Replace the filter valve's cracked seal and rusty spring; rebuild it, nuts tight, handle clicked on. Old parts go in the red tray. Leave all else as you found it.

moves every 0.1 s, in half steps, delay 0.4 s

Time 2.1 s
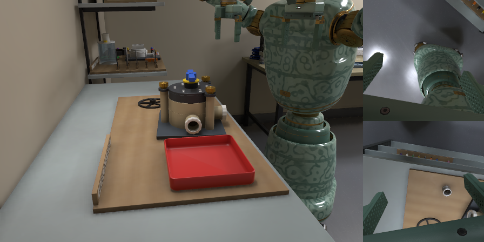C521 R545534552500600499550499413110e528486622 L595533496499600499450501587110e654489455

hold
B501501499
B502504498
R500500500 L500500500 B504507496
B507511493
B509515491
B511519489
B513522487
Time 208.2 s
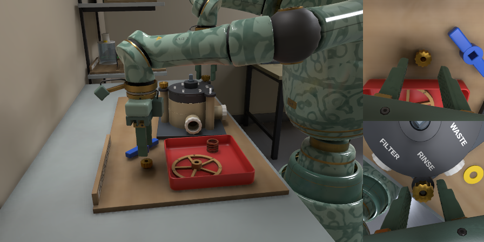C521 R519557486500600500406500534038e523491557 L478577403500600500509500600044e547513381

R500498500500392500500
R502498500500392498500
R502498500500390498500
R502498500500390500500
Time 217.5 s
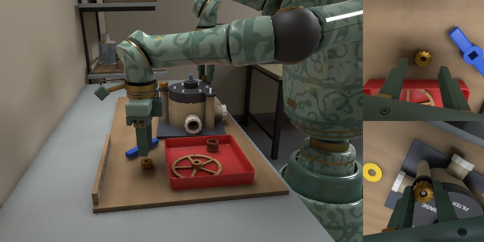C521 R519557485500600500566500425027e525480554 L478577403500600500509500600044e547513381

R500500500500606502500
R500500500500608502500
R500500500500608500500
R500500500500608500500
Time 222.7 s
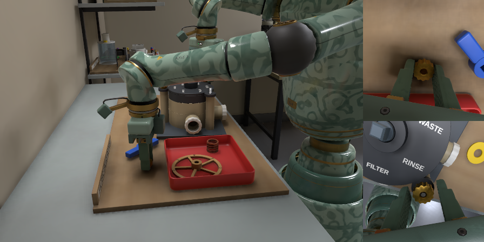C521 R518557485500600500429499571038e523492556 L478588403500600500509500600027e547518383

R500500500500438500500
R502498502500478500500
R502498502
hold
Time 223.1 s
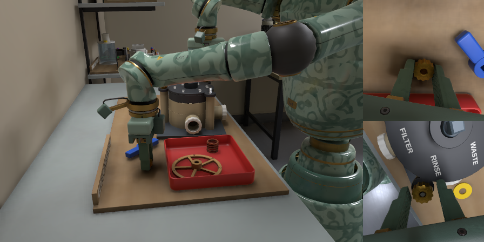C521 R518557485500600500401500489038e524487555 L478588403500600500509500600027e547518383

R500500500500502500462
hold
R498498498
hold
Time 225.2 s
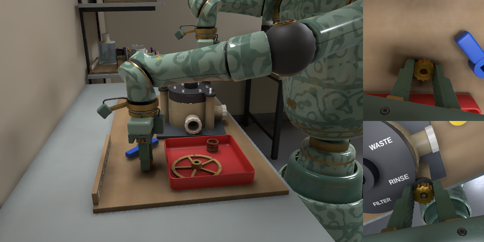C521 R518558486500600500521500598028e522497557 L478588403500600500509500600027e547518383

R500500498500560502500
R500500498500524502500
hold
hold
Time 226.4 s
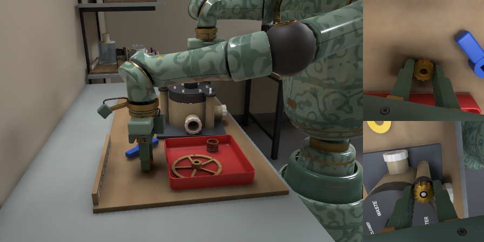C521 R519558486500600500599500510027e522505557 L479588403500600500509500600027e547518383

R502496500 L517424518500486500500
R504484501 L531422536500474498500
R503470504 L546430554500462498500
R497456519 L553434561500454498500
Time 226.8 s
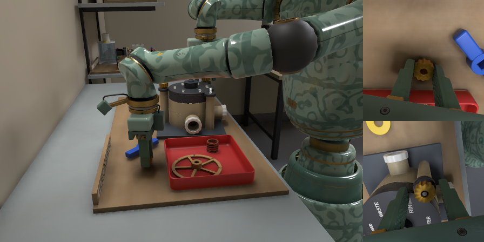C521 R518558485500600500600499508044e522505557 L479583404500600500508500600027e547515381

R490448540500502500500 L555434563502452498500
R484458569500504500500 L557436562501452496500
R478474588 L558438564499452496500
R476484598500502500500 L559444570500450498500
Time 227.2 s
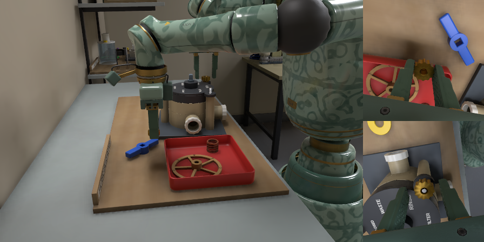C521 R518553486501600500600499508044e522502559 L486567413499600499486500599027e549504377

R474486601500504500500 L561452572500448498500
R476484600500504500500 L565464574500444498500
R476484598502504500500 L568476577500442498500
R475484594502504500500 L565484574502444498500
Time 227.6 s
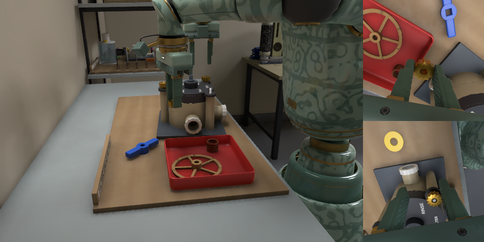C521 R515546499500600500600500506044e526498570 L496555424499600500455500590027e550495376

R478486586 L558490566502450498500
R485490563502502502500 L543494548500464498500
R490494540 L527496531500478498500
R494496517502502500500 L512498514502488500500
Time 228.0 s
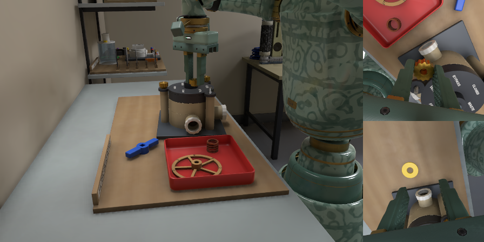C521 R509542524500600499600500503044e538496591 L512547442499600499420500560027e550481383

hold
L502498500500500500500
hold
L500502500
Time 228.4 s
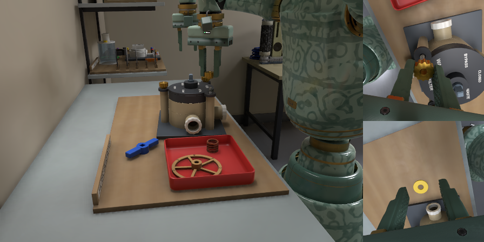C521 R506541536500600500600500502044e543495596 L519546452500600500408500539027e549476388

L500514500
L502528500
L502534500
L500534500
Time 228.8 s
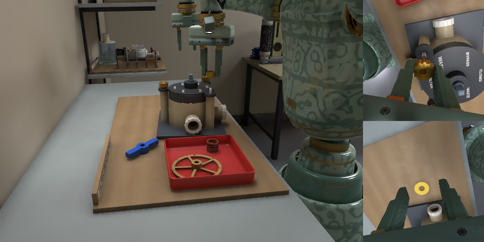C521 R505541536500600500600500501044e543495596 L520546452500600500408500538027e549476388

L502530500
L502524500500508500500
L502512500502546502500
L502502500502586500500
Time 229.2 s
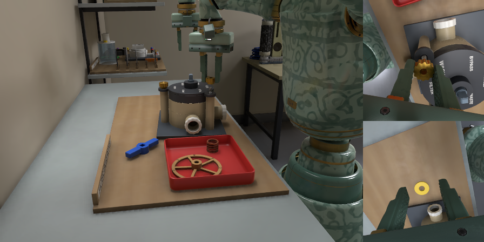C521 R505541536500600500600500501044e543495596 L520551452500600500408500538027e548479388

L500502500500606500500
L500500500502610502500
L500500500502610502500
L500500500502608502500
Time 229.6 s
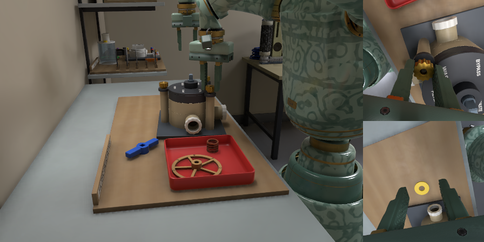C521 R505541536500600500600500501044e543495596 L520556452500600500419500559027e546485387

L500500502502608502500
L500500502504610501500
L500500502504610501500
L500500502504610501500e499546494
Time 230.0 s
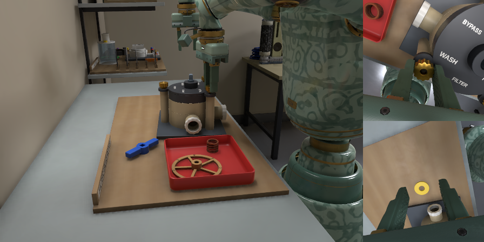C521 R505541536500600500600500501044e543495596 L520556452500600499478501598027e545491386

L501500504504610501500
L501500504504608501500
L501500504504608501500
R502500502 L501500504502610500500e500544502
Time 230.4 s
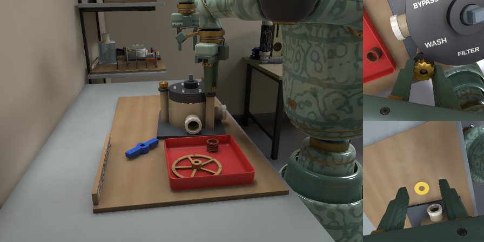C521 R505541536500600500600500501044e543495596 L520556451500600499556501583027e545498384

L503500504502610500500
L503500504504610501500
L503500506504610501500
L503500504502610502500e501546510
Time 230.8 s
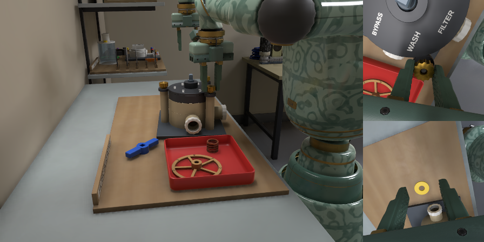C521 R505541536500600500600500501044e543495596 L519557451500600499600500505027e545509385

L503500504502610502500
L505498503504610501500
L505498503504608501500
L505498503504610501500e503524508
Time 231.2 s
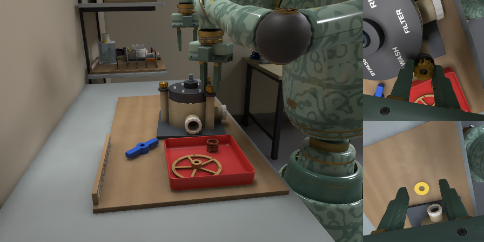C521 R506541536500600500600500501044e543495596 L519557452500600499572500430027e545517386

L505498503504610499500e502510502
L504498501504610499500e502506500
L504498501504610499500e502504500
L504498501504610499500e502502498
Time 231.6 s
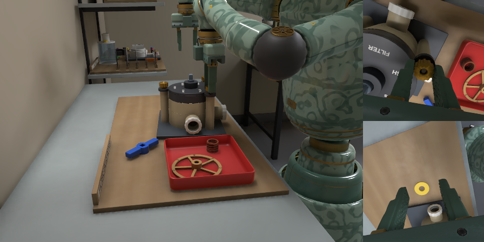C521 R505541536500600500600500501044e543495596 L519557452500600499508499400027e545522388

L504498501504608499500e500502498
L504498501502602500500
L504498499502564500500
L502498500502522500500
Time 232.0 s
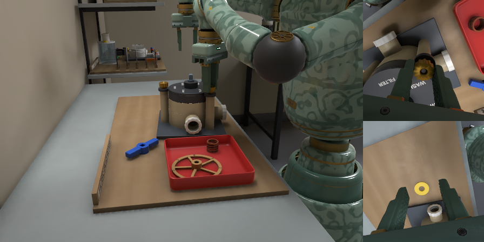C521 R506541536500600500600500501044e543495596 L519557452500600499425499434027e545523388

hold
hold
L502498500500500500511
hold
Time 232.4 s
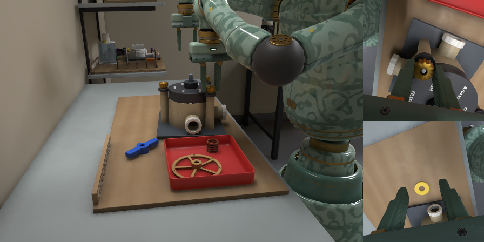C521 R505541536500600500600500501044e543495596 L519557452500600500401500487027e545525389

hold
hold
L502500500500492500500
L502500500500454498500
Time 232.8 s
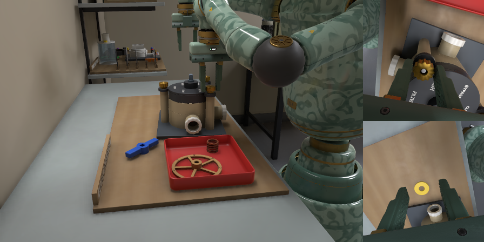C521 R506541536500600500600500501044e543495596 L519557452500600499401500487038e545525389

L502498500500414498500
L500498500500394500500
L500498500500392500500
L500498500500392498500
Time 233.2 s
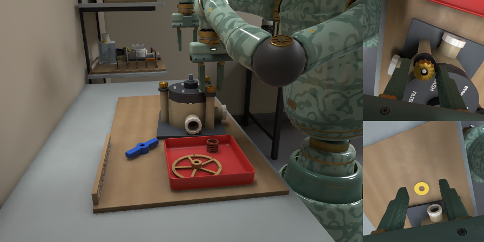C521 R506541536500600500600500501044e543495596 L520557452500600500402500481038e545525389

L500498500498392498500
L502498500498392498500
L502498500500392500500e501468496
L502498500500392500500
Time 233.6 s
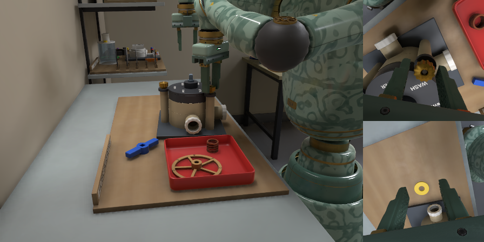C521 R506541536500600500600500501044e543495596 L520557452500600500444500417038e545517386

L502498500500392498500
L500498502500392498500
L500498502498392498500
L502498500498392498500
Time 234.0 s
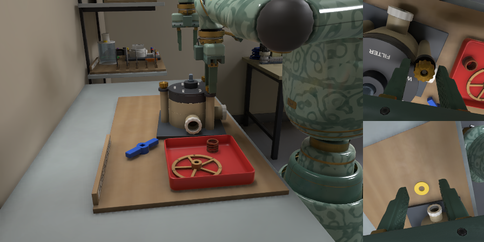C521 R506541536500600500600500501044e543495596 L520557452500600500523500403038e545509384

L502498500500392498500
L502500500500392498500
L500500500498392498500
L500498500498392498500
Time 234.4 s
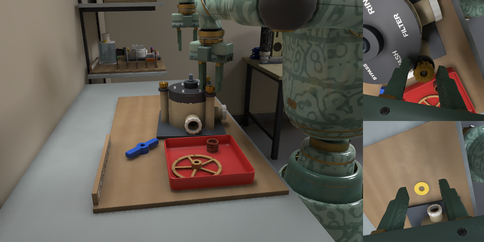C521 R506541536500600500600500501044e543495596 L520556452500600500592500460038e545498385

L502498500500392500500e505470503
L502498500500392500500
L502498500500392498500
L502498500500392498500
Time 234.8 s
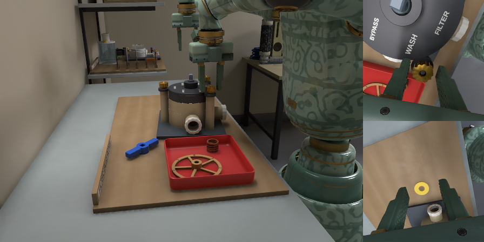C521 R506541536500600500600500501044e543495596 L519557452500600500592500540038e545489386

L502500500498392498500
L500498500498392498500
L500498500500392498500
L502498500500392500500
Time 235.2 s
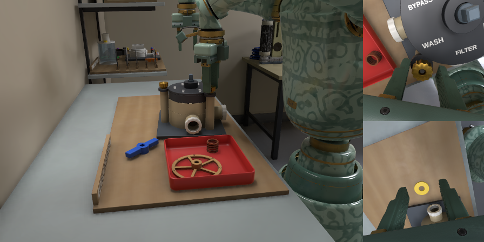C521 R506541536500600500600500501044e543495596 L520556452500600500543500590038e546484387

L502500500500392500500
L502500500498392498500
L500498500498398498500
L500498500500436500500
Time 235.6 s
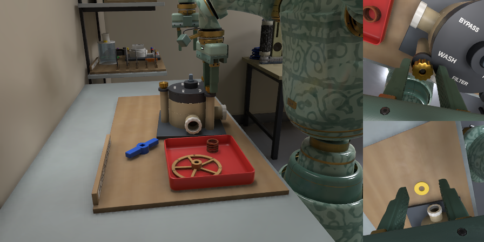C521 R506541536500600500600500501044e543495596 L520556452500600500454500589038e548473392

hold
L502500500500498500500
hold
L502498500500502500462
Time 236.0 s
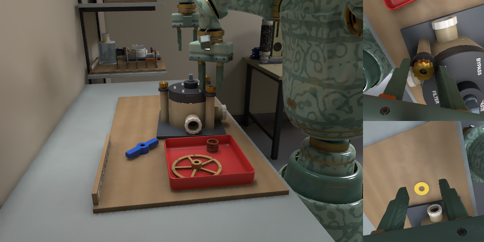C521 R506541536500600500600500501044e543495596 L519556452500600499409500542038e550467397

hold
L502498500500500500500
hold
L502498500500524500500
